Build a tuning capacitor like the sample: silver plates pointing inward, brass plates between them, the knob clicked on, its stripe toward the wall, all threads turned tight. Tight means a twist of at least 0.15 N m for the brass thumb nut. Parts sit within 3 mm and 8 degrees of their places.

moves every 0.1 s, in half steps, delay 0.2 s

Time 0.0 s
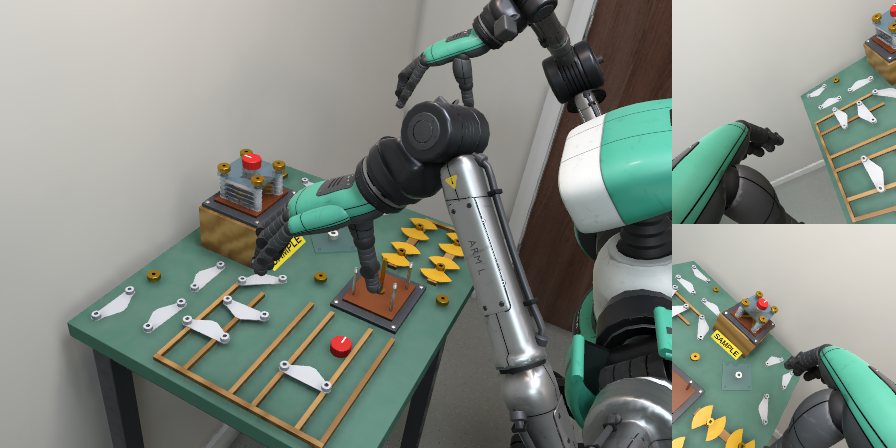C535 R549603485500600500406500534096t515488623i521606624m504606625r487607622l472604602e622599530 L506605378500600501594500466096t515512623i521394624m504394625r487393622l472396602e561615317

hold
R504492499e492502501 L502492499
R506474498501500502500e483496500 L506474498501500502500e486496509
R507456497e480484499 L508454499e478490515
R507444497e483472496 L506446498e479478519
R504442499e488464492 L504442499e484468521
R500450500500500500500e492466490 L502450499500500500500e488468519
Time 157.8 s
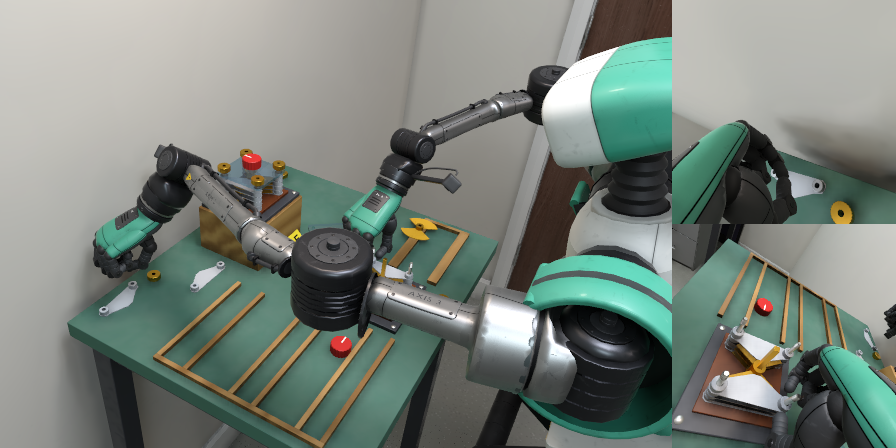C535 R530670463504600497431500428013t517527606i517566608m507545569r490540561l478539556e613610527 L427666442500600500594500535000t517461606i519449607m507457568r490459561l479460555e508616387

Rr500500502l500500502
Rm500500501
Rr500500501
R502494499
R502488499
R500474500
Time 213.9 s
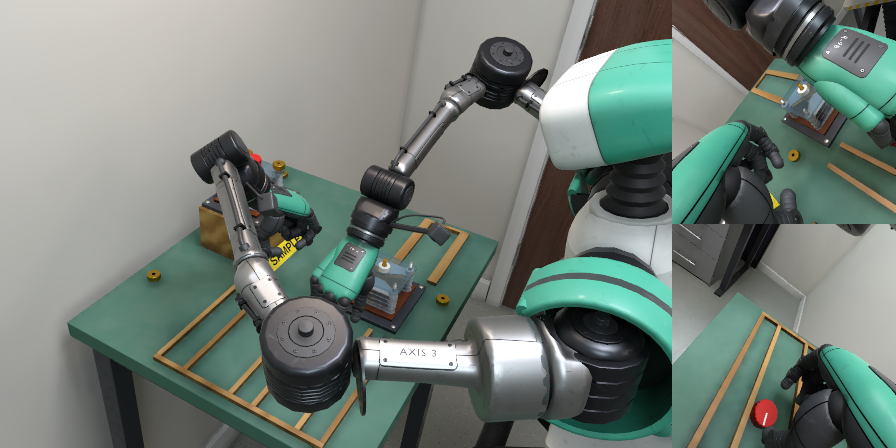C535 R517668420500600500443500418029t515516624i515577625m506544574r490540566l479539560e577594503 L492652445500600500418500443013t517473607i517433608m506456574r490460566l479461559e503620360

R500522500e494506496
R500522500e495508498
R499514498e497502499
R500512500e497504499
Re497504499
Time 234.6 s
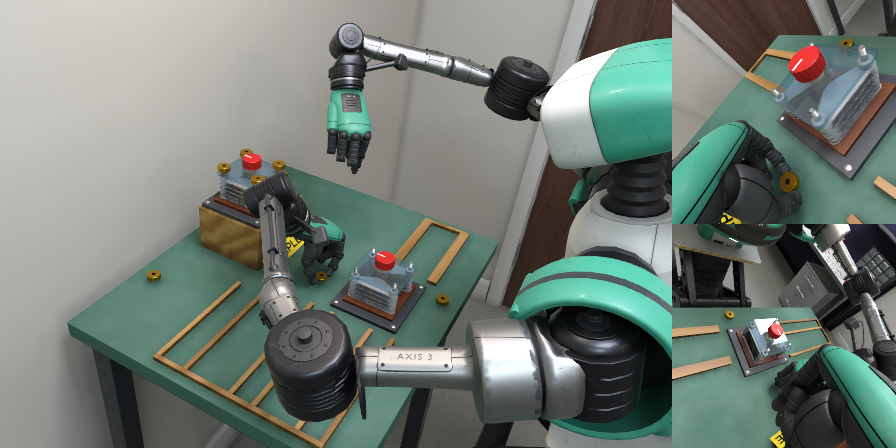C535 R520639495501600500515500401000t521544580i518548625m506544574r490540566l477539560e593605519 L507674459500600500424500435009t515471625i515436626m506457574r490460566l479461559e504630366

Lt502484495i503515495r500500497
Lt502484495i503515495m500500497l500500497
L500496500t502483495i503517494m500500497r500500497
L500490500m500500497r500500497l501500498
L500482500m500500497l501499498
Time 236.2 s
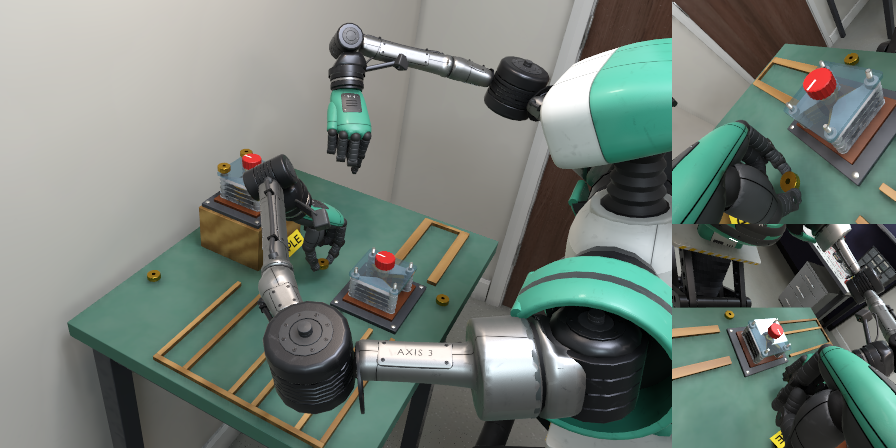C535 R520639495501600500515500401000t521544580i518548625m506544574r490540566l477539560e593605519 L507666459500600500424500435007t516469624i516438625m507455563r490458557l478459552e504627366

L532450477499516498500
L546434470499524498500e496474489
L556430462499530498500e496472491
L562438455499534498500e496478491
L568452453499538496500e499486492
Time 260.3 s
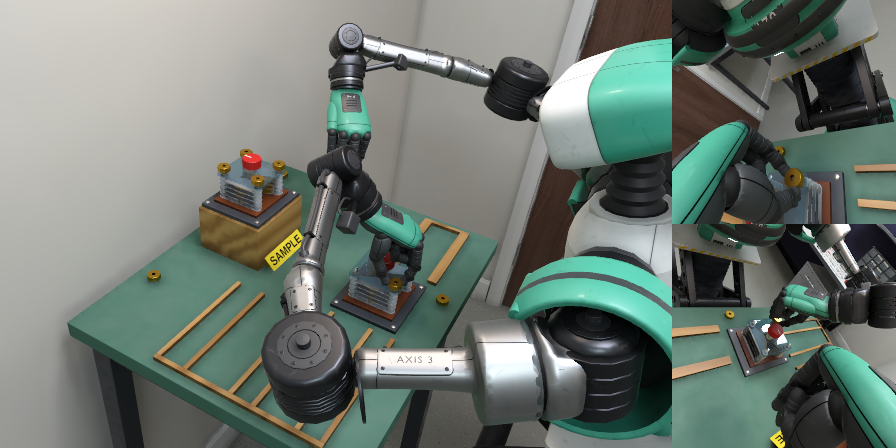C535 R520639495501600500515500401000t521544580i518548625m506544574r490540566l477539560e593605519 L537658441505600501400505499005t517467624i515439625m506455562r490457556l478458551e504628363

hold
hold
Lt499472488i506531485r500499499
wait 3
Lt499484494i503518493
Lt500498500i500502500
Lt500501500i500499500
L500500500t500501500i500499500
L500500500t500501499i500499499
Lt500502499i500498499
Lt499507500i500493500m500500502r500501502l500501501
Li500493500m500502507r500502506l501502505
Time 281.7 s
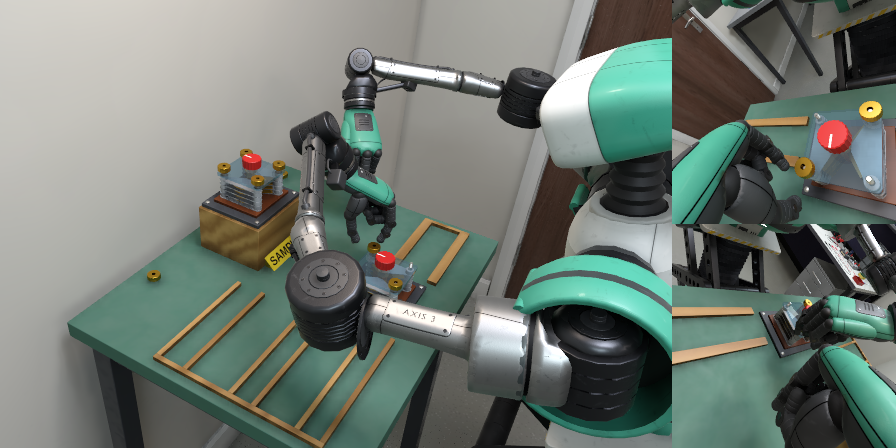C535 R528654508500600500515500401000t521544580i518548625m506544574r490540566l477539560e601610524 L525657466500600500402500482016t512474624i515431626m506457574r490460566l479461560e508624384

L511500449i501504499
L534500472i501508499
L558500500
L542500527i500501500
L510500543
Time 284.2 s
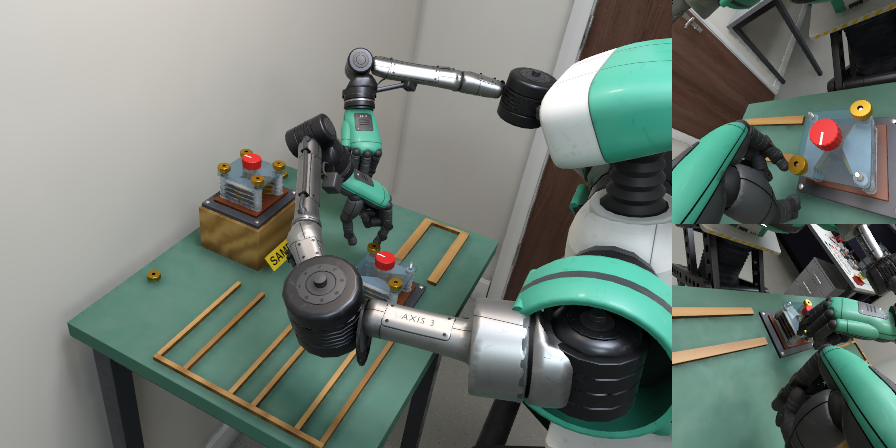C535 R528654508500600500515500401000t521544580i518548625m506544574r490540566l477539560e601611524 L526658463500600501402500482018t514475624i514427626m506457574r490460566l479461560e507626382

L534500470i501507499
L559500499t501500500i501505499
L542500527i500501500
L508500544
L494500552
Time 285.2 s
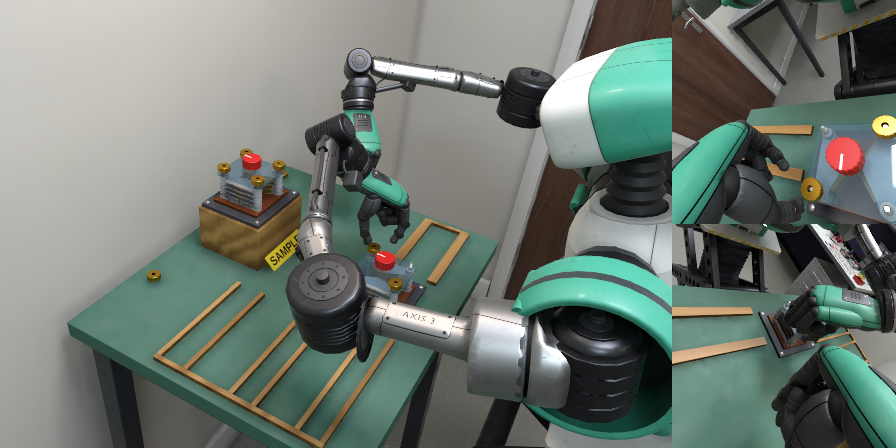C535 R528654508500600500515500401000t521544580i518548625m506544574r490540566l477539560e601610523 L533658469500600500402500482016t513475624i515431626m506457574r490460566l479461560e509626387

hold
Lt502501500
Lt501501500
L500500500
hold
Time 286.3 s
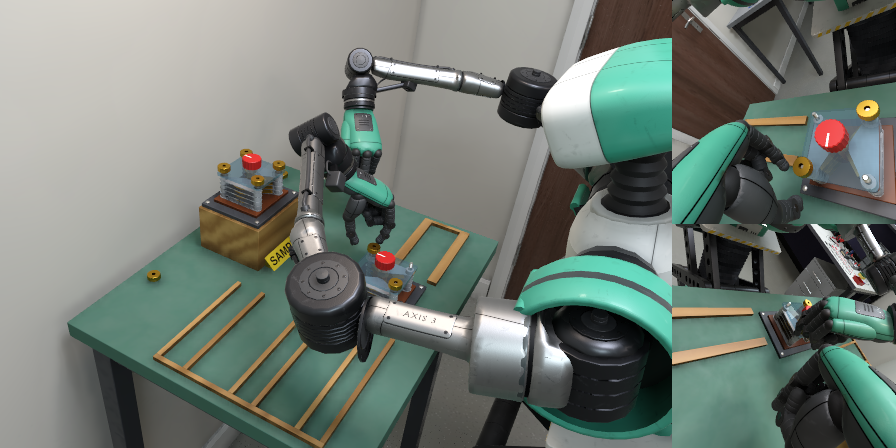C535 R527654508500600500515500401000t521544580i518548625m506544574r490540566l477539560e601611523 L525658465500600500402500482017t515476624i515431626m506457574r490460566l479461560e508625384

L512498446
L533500468i502508499
L557500498i501506499
L543500529i500501500
L511500545
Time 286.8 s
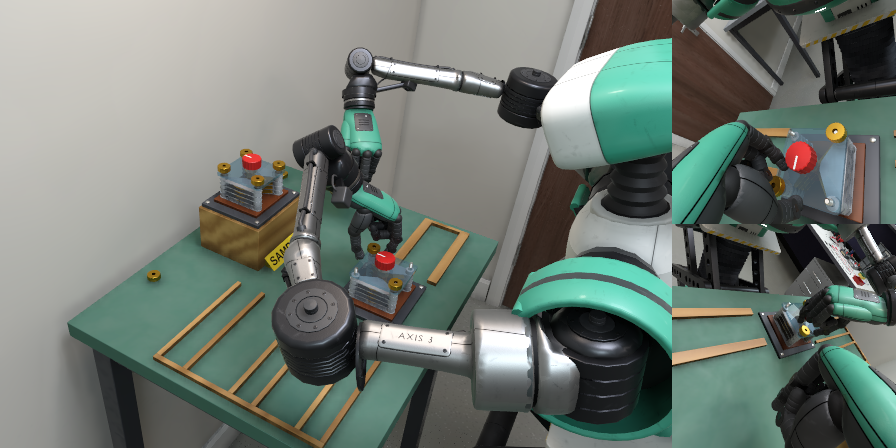C535 R527654508500600500515500401000t521544580i518548625m506544574r490540566l477539560e601611523 L532658457500600500402500482017t515476624i516431625m506457574r490460566l479461560e506627376

L494500552e514486548
L489500551t492497500
L469500531t490492499
L445500501t496493499
L458498473t500498500
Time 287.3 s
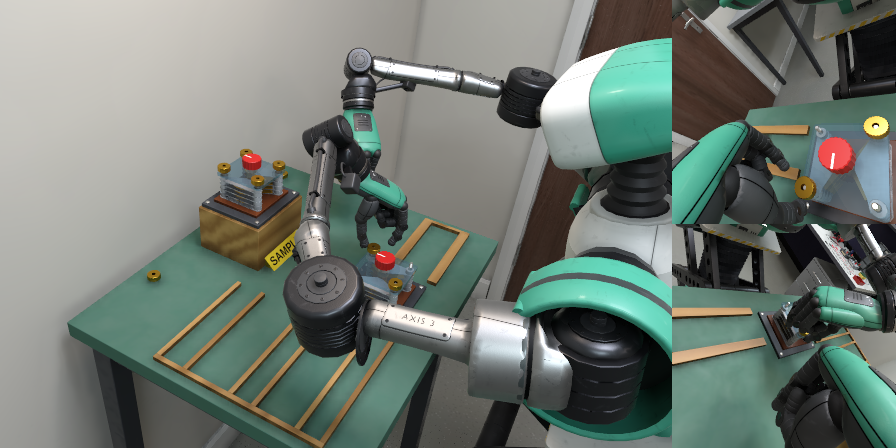C535 R527654508500600500515500401000t521544580i518548625m506544574r490540566l477539560e601610523 L530658468500600500402500482018t514477625i515431626m506457574r490460566l479461560e509625386

L491500454t502500500
L508500448
L510500447t501501500
L533500468i502508499e492502473
L557500498i501506499e500498504
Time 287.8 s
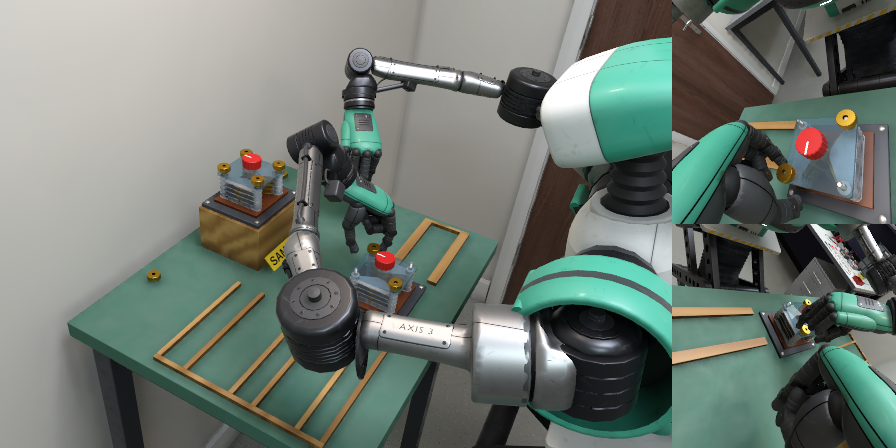C535 R528654508500600500515500401000t521544580i518548625m506544574r490540566l477539560e601611524 L526658458500600500402500482018t515475624i515427626m506457574r490460566l479461560e506627377

L542500527i500501500
L510498543
L494500552
L490500553t492498500
L466500534
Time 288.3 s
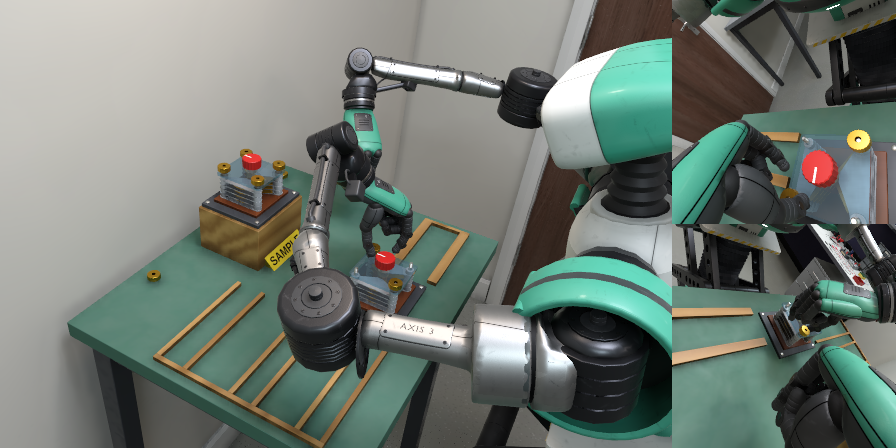C535 R528654508500600501515501401000t521544580i518548625m506544574r490540566l477539560e601611523 L533658463500600499402500482021t527480625i515431626m506457574r490460566l479461560e507626382

L447500507t488491499
L460500474t497497499
L491498454t501500500
L507498446e483502449
L512500446t502501500
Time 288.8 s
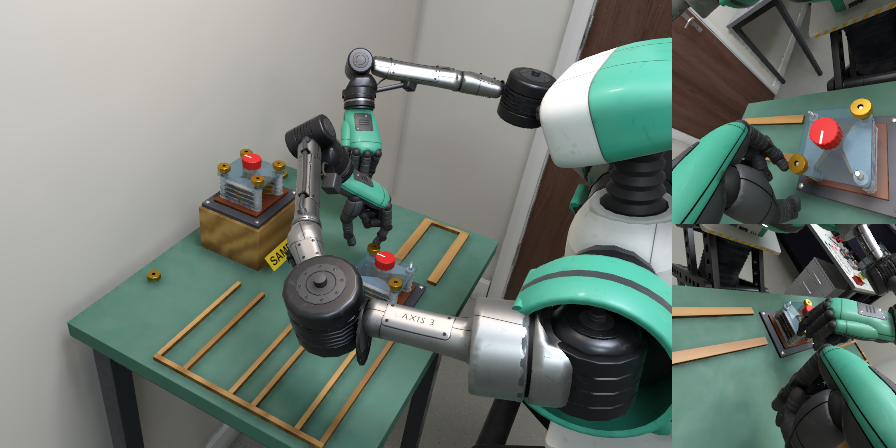C535 R528654508500600500515500401000t521544580i518548625m506544574r490540566l477539560e601611524 L525658464500600501402500482017t513475624i514428626m506457574r490460566l479461560e507626382

L531500469i502507499
L555500499i500505499
L540500528i500501500
L508500544
L490498553500486500500i500499500
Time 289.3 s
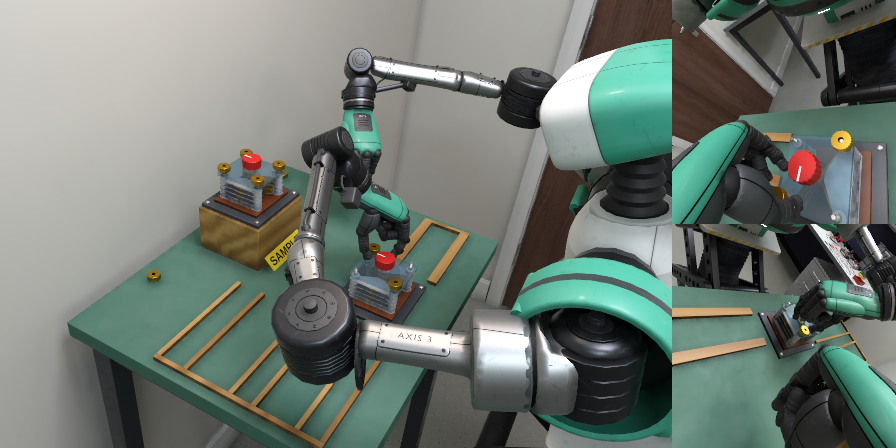C535 R527654508500600500515500401000t521544580i518548625m506544574r490540566l477539560e601611523 L533658459500600500402500482017t515476624i515432625m506457574r490460566l479461560e506627378

L484500553502472499500t492498500
L462500529502466499500
L445500495500464500500t489492499e486494458
L466498466501462502500t498498499
L505498451501464502500t501500500
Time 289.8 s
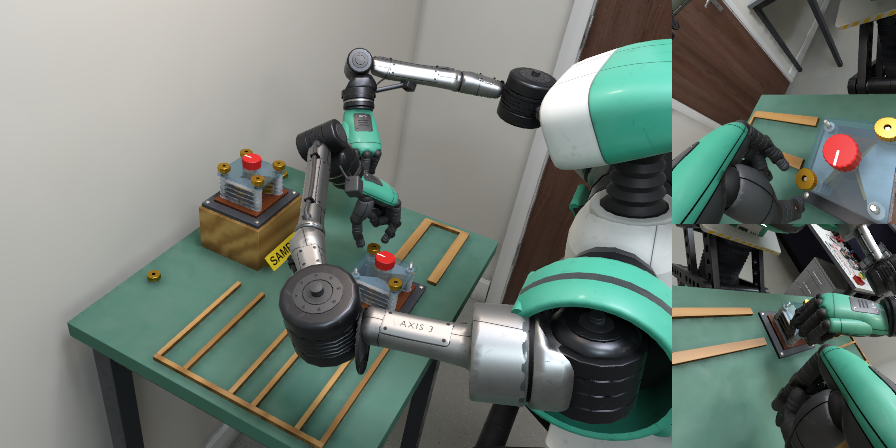C535 R528654509500600500515500401000t521544580i518548625m506544574r490540566l477539560e601611524 L526658467500600500408500460017t514476625i515431625m506457574r490460566l479461560e506626379

L528498449500464500500
L531500456499464498500
L515500494503464497500i501507499
L501500532504468494500
L498500535503480497500i500501500
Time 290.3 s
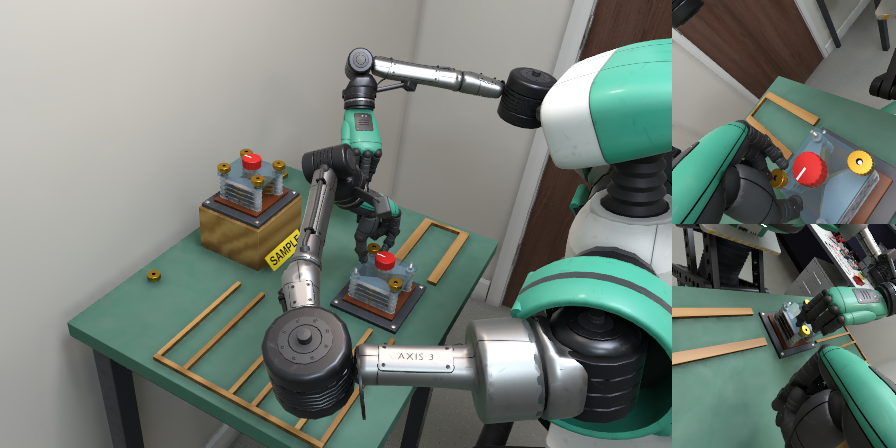C535 R528654508500600500515500401000t521544580i518548625m506544574r490540566l477539560e601611524 L529658458501600501427501432017t515476625i515430625m506457574r490460566l479461560e504627362

L499500515502492499500
L501500502
hold
hold
hold
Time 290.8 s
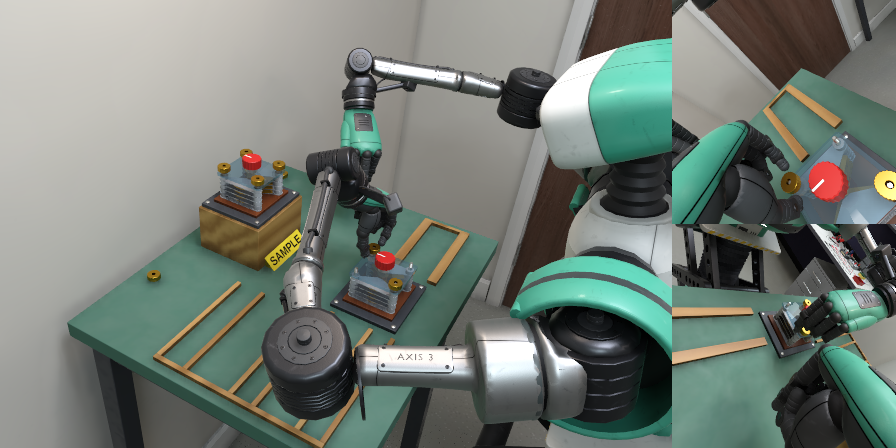C535 R528654508500600500515500401000t521544580i518548625m506544574r490540566l477539560e601611524 L529658462502600503433503426017t515476625i515431625m506457574r490460566l479461560e504627364

Lt501500500
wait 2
Lt501500499
L500500500t500495500i500505500
hold
Li500505500
Lt500495500i500505500
Lt500495500i500505500
Lt500499500i500501500
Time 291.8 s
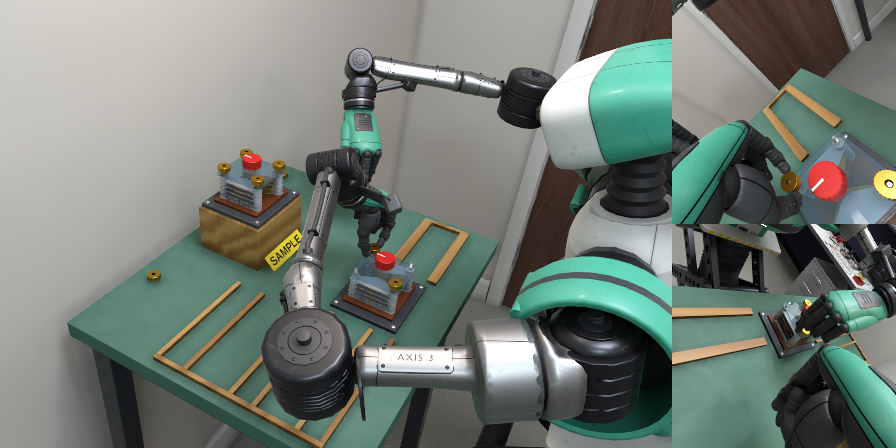C535 R528654508500600500515500401000t521544580i518548625m506544574r490540566l477539560e601611524 L529658462502600503433503426010t515471625i516436626m506457574r490460566l479461560e504627364

Lt501488496i502512496m500500499r500500499l500500499
L500502500t502477491i504523490m500500497r500500497l500500497
Lt503469486i505530485
Lt503470487i505529486m500500497r500500497l501500497
L500500500500512500500t503470487m500500497r500500497l501499497e501496508
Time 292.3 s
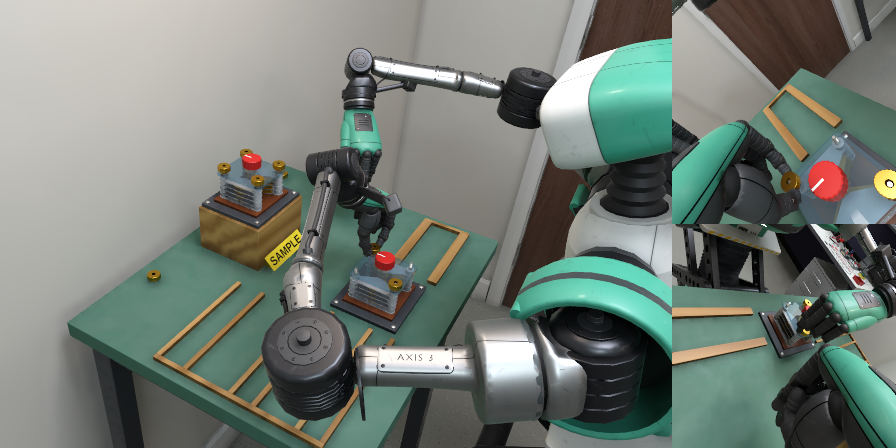C535 R528654508500600500515500401000t521544580i518548625m506544574r490540566l477539560e601611524 L529658462502600503433503426006t516469624i516439625m506456572r490460564l479461557e504627364

L500500500500536500500i504529486m500500497r500500497
L502500499500554500500m500500497r500500497l500500498
L502500499499560498500m500500497r500500497l500500498
L502498499499550498500
L502498499500536500500t500471487i505530486m500500497r500499498l500499498
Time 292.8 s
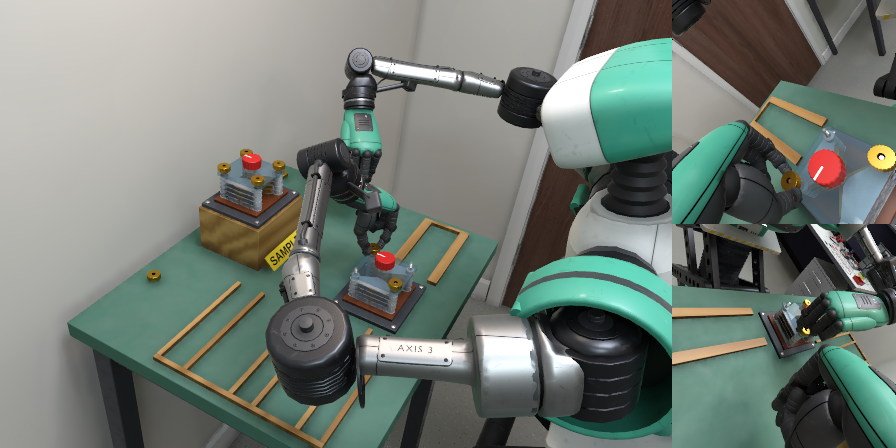C535 R528654508500600500515500401000t521544580i518548625m506544574r490540566l477539560e601611523 L529658462503600502413504451006t518468624i516438625m506456567r491460559l479460554e505628372

L501500497500524500500
L501498497500520500500
L502498499500520500500t499471488m500499498r499499499l500499499e503490518
L500500500500520500500
L502498499501528502500
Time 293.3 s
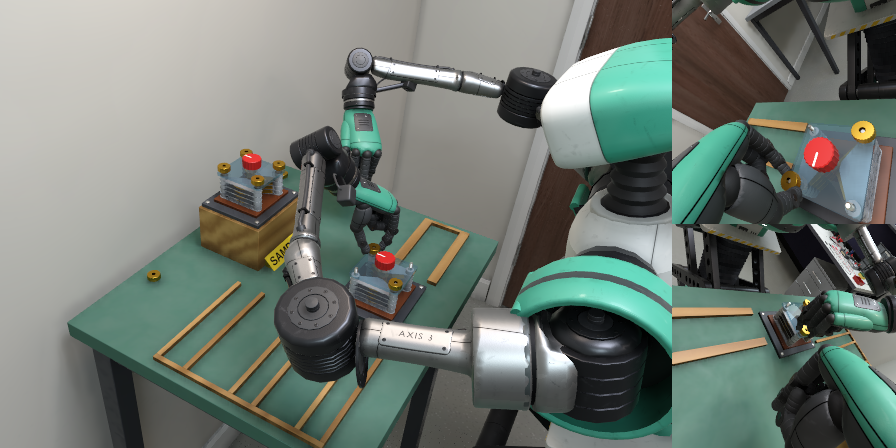C535 R528654508500600500515500401000t521544580i518548625m506544574r490540566l477539560e601611523 L529658462504600501404504474006t518468624i515438625m507456564r490459557l479459552e506627378

L502498499501544502500r500498499
L500500500500546500500
L500498500500482500500t497471488
L501498497
Lt495471487
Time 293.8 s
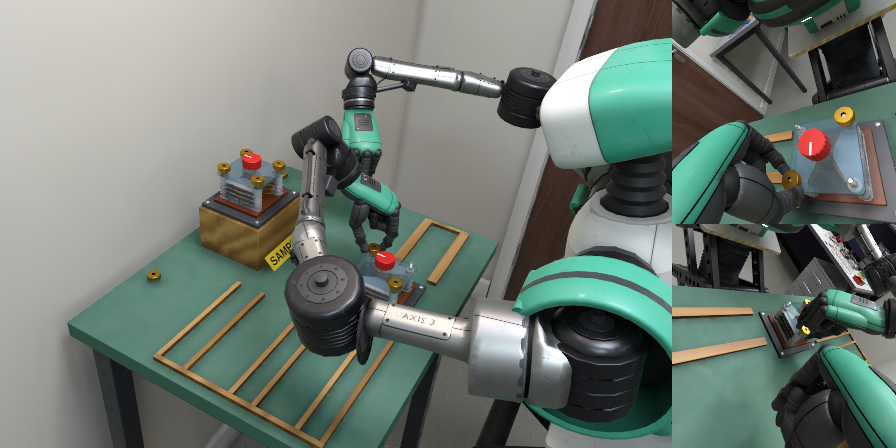C535 R528654508500600500515500401000t521544580i518548625m506544574r490540566l477539560e601611523 L529658463503600500400503492006t521468624i515439625m507455563r490457556l478459551e508627384

hold
hold
Lt498483495i503518494
Lt499498500i500502500
Lt500501500i500499500
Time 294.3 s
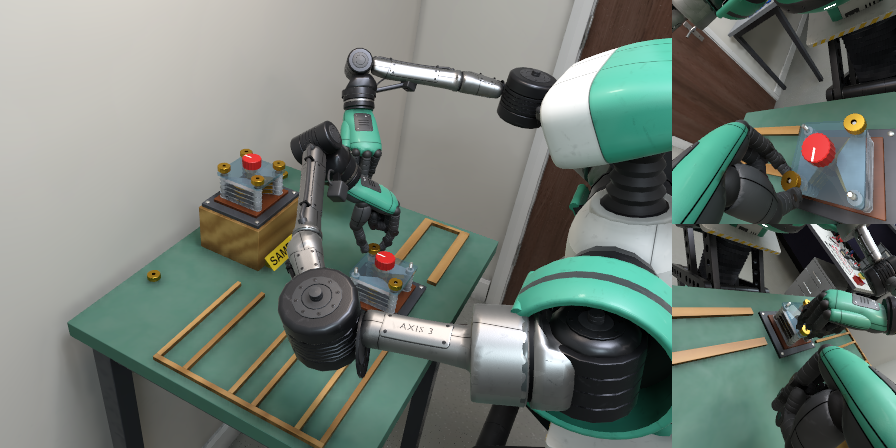C535 R528654508500600500515500401000t521544580i518548625m506544574r490540566l477539560e601611523 L529658462503600501401504484007t517468624i515438625m507455563r490457556l478459551e507627381

Lt500501500i500499500
Lt500501499i500498499
L500500500t500502499i500498499
Lt499506500i500494500m500501503r500501502l500501502
Lt498505500i500495500m500500504r500501504l500502505
Li500497500m500500506l500501504
Lt498501500m500500506r500502506
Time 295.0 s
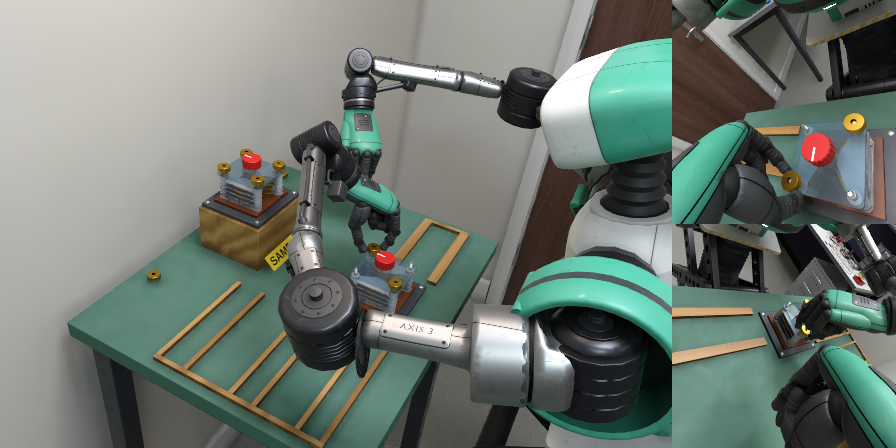C535 R528654508500600500515500401000t521544580i518548625m506544574r490540566l477539560e601611523 L529658462503600501401504484015t517474624i515432625m507456565r490458557l478459552e507627381

Lm500500506r500501505l500500502
Lm500501504r500501505
Lm500500502r500500502
Lm500500502r500500502l501500502
hold
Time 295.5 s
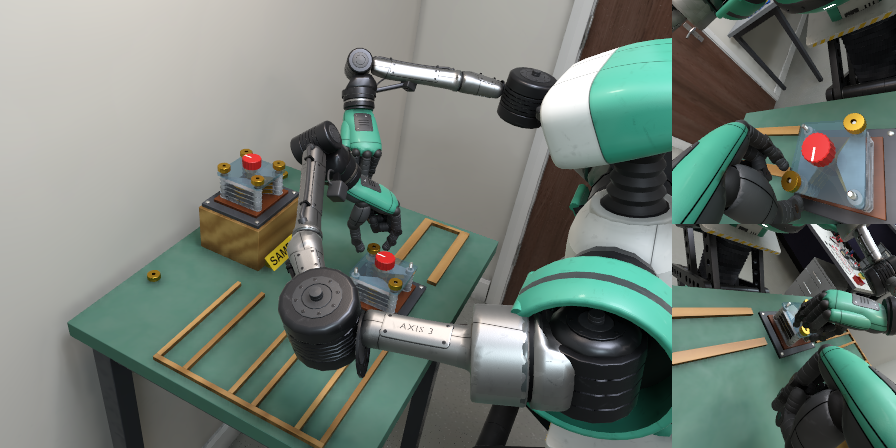C535 R528654508500600500515500401000t521544580i518548625m506544574r490540566l477539560e601611523 L529658462503600501401504484018t515476624i515430625m507457573r490460565l478460557e507627381

hold
Ll500500501
L502498499
hold
Ll500501501
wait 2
L500486500t500501500i500498500
L501472497e498482501
L501464491500496500500e495478491
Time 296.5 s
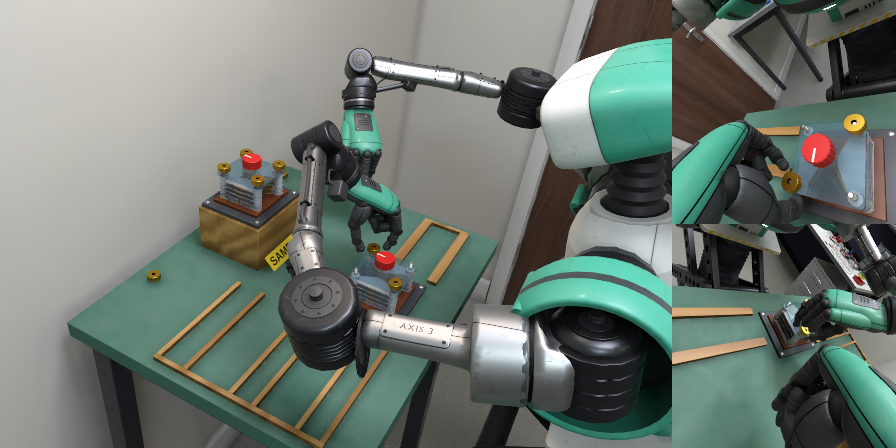C535 R528654508500600500515500401000t521544580i518548625m506544574r490540566l477539560e601611523 L529657462503600501401504484018t515476624i515430625m507456574r490460566l478461560e507627381

L497464482500490500500t500501500
L485472465500478500500
L468482450500464500500
L448492447500450500500
L433496453498442501500
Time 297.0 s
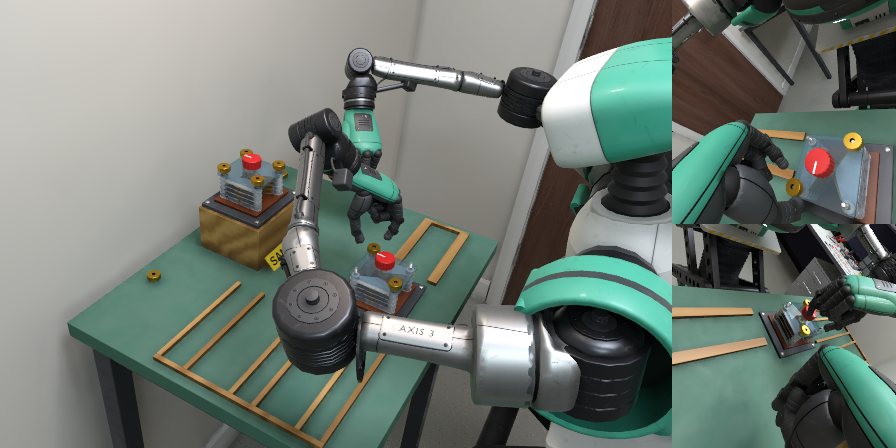C535 R528654508500600500515500401000t521544580i518548625m506544574r490540566l477539560e601610523 L526650456503600502405503469020t515477624i515428625m507456574r490460566l478461560e504624371

L426500462498438501500e496494414
L423504471498438501500e500492425
L421506478498438501500e504494437
L419506483500438500500e506494448
L418508486501438502500e507494455
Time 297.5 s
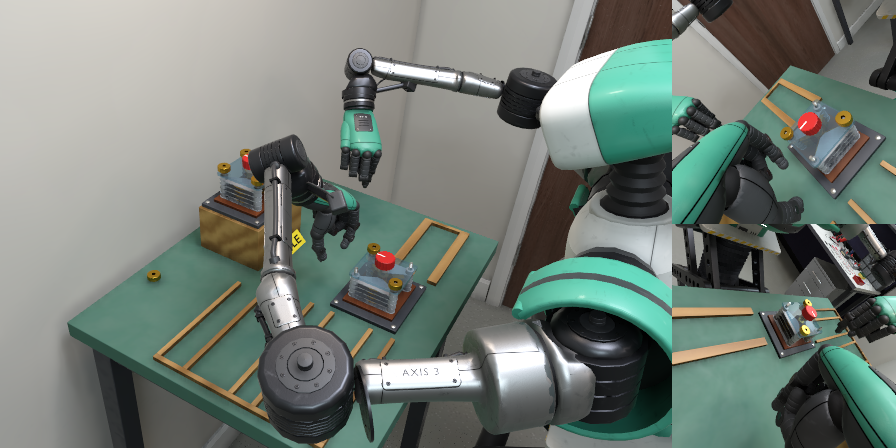C535 R528654508500600500515500401000t521544580i518548625m506544574r490540566l477539560e601611524 L507650446502600502436502423020t515478624i515428625m507456574r490460566l478461560e504623350

L418510486499438503500e506494464
L417512490498440501500e505494473
L415512496498440501500e504492483
L415514500499438503500
L415514500499438503500
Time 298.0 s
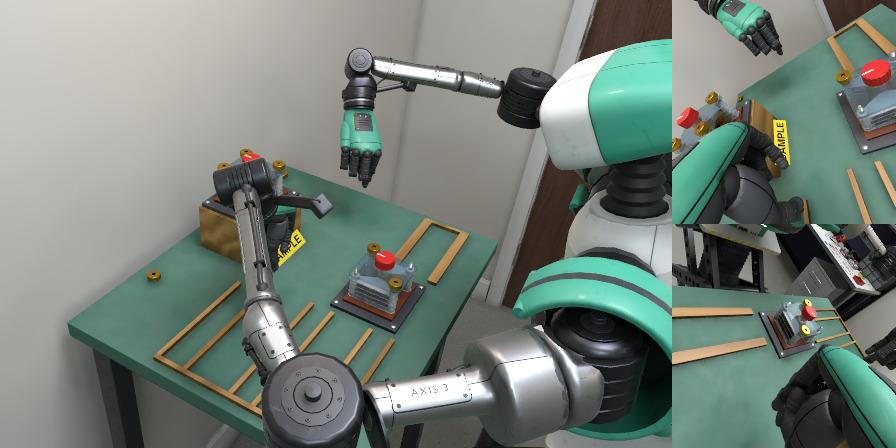C535 R527654508500600500515500401000t521544580i518548625m506544574r490540566l477539560e601611524 L482653443501600501493501400020t515478624i515428625m507456574r490460566l478461560e505622342

L413516503498440501500
L413516507500440500500
L413518513499440503500
L412518516499440503500
L410518523499442503500e491490557
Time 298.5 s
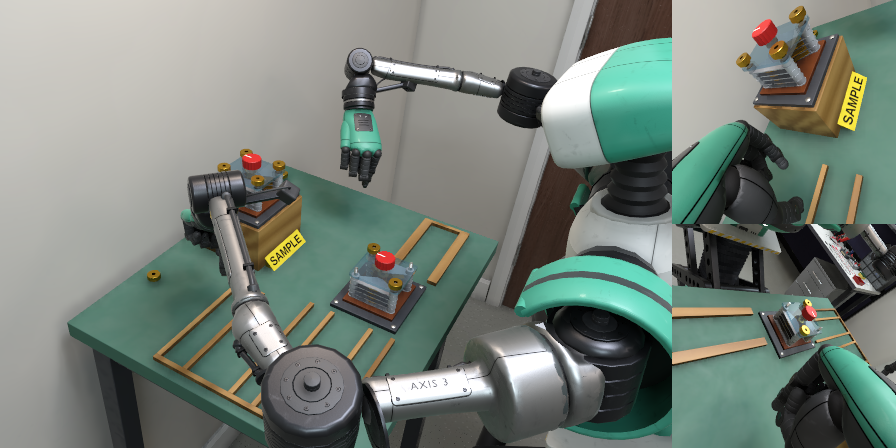C535 R527654508500600500515500401000t521544580i518548625m506544574r490540566l477539560e601610523 L461657444501600501542500409020t515478624i515428625m507456574r490460566l478461560e504621346

L410520527498444501500e494490569
L420518532498452501500e498496575
L433518532499460503500e501498577
L452512526499472503500
L473506519499484503500
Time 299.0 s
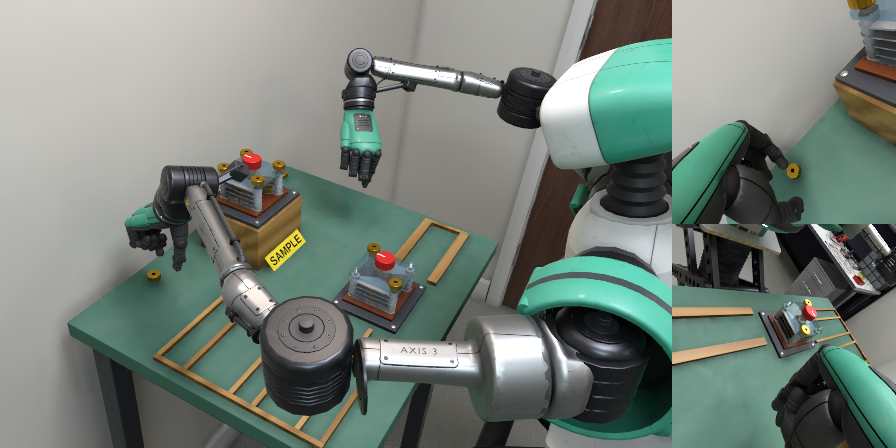C535 R527654508500600500515500401000t521544580i518548625m506544574r490540566l477539560e601611524 L439662451501600500578499437020t515478624i515428625m507456574r490460566l478461560e503619363

L489502511
hold
hold
hold
L500508500
L497516499
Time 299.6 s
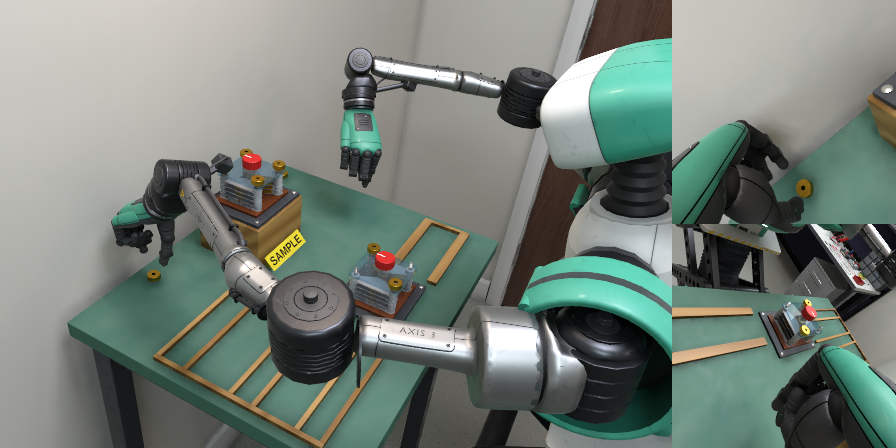C535 R528654508500600500515500401000t521544580i518548625m506544574r490540566l477539560e601611523 L435663453500600500582500443020t515478624i515428625m507456574r490460566l478461560e503619369

L496528500
L496532500
L497534499
L499528498
L500520500
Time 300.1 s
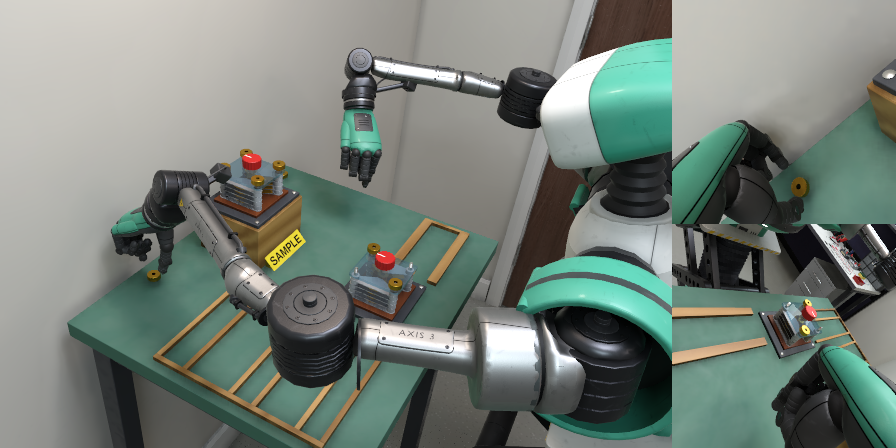C535 R528654508500600500515500401000t521544580i518548625m506544574r490540566l477539560e601611523 L434669453500600500582500443020t515478624i515428625m507456574r490460566l478461560e504622370

L500514500
L500508500
hold
hold
hold
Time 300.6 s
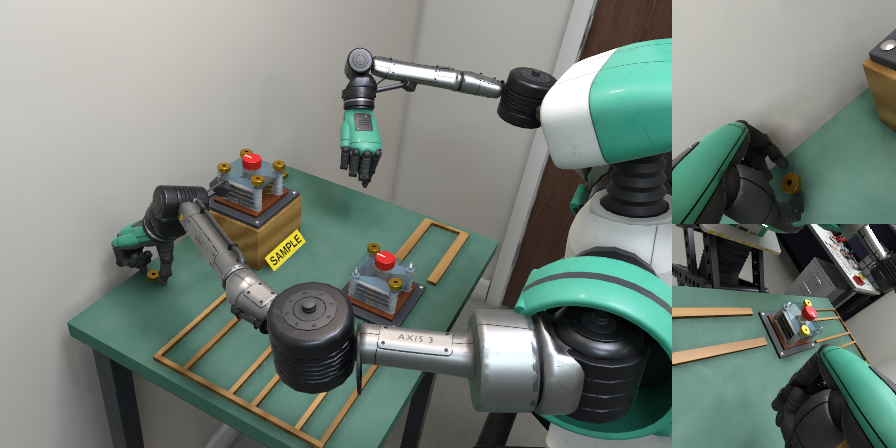C535 R528654508500600500515500401000t521544580i518548625m506544574r490540566l477539560e601611523 L434674453500600500582500443020t515478624i515428625m507456574r490460566l478461560e504624370

hold
L502502499
L502504499
L500506500
L500506500
L500508500
L500500500t500496500i500502500
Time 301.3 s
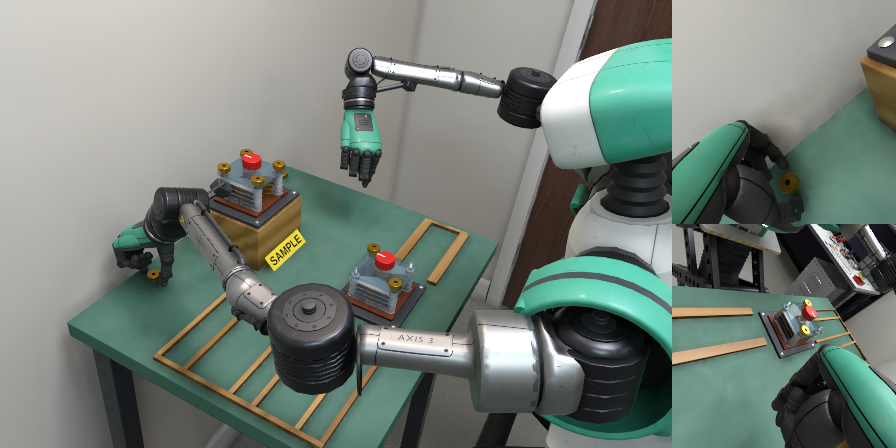C535 R528654508500600500515500401000t521544580i518548625m506544574r490540566l477539560e601611523 L434674453500600500582500443020t515478624i515429625m507456574r490460566l478461560e504624370

Lt501491499i501507499m500500497r500500497l501499498
L500500500t501487498i501512498
Li501512498m500500497r500500497l501499497
Lt501491498i501509498m500500497r500500497
Lt500491498i501508498m500500497r500500497l500500498
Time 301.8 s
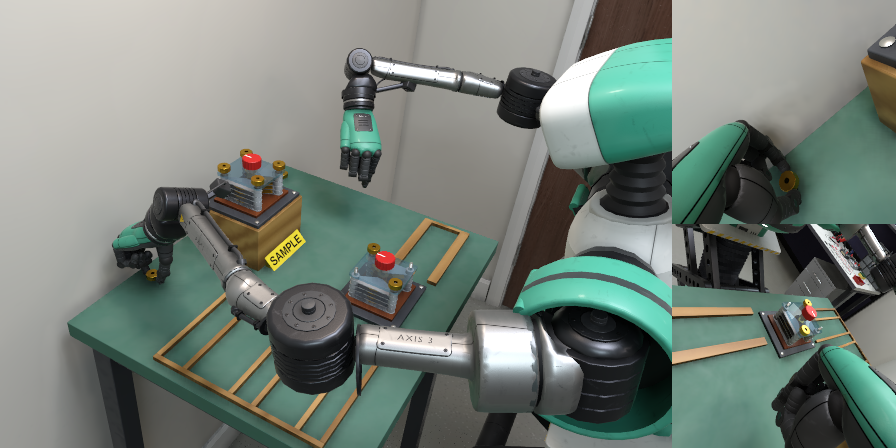C535 R528654508500600500515500401000t521544580i518548625m506544574r490540566l477539560e601611524 L434674453500600500582500443008t516469623i516436624m507456571r490459564l479460557e504624370

Lt500499500i500500501m500500497r500500497l500500498
L502496499t499503501i499496501m500500497r500500497l500500498
Lt500499500i499500500m500500499r500499499
Lt501493498i501507498
Lt501485496i502515496m500500499r499499499l500499499
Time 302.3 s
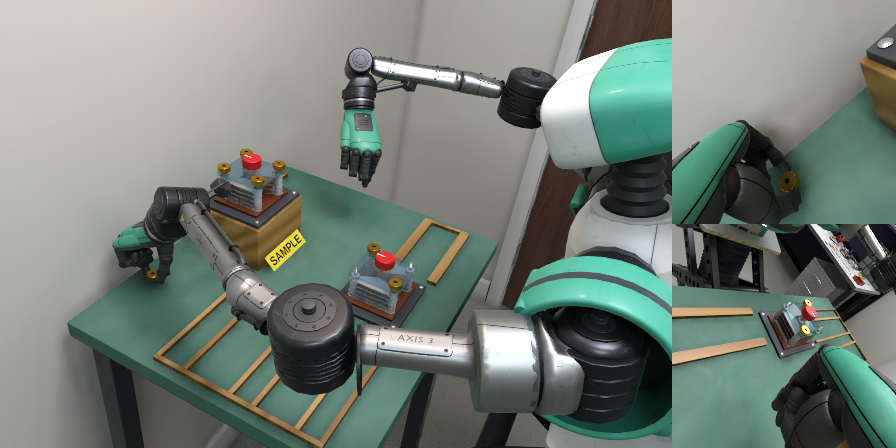C535 R528654508500600500515500401000t521544580i518548625m506544574r490540566l477539560e601611523 L434674453500600500582500443010t515470624i515434625m507456567r490459560l479460554e504624370

Lt501485496i502515496m500499498r499499498l500499498
L500494500m500500497
L500488500t501485495i502515495m500499497r500499498l500499498
L502478499r500499498
L502470499
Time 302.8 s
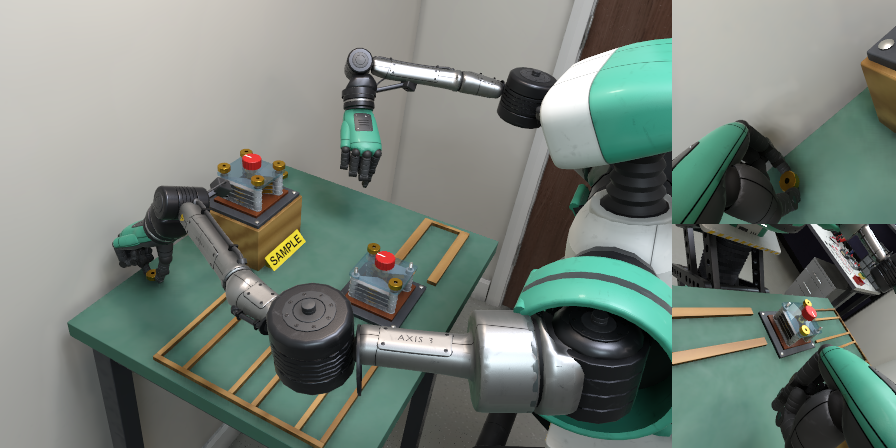C535 R528654508500600500515500401000t521544580i518548625m506544574r490540566l477539560e601611523 L434673453500600500582500443006t515468624i515437625m507456564r490458558l478459552e504624370

L500468500
L500474500
L500484500
L500492500
hold
